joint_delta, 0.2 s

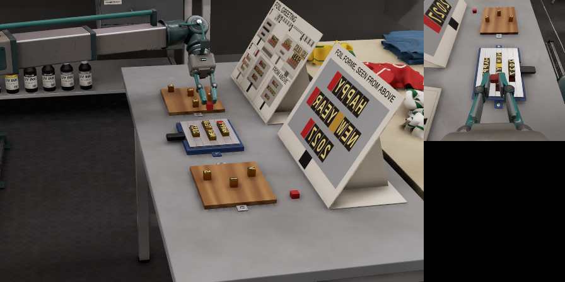R joints -16 89 193 194 -50 -100 -81, 871 56 97, 3 -78 -62, -100 -4 0, 17. Torso joints 561. Base. Camera 482 -1742 808, 20 89 -42, 98 -21 2

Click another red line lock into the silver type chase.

R476460507507431462547490 B500500500
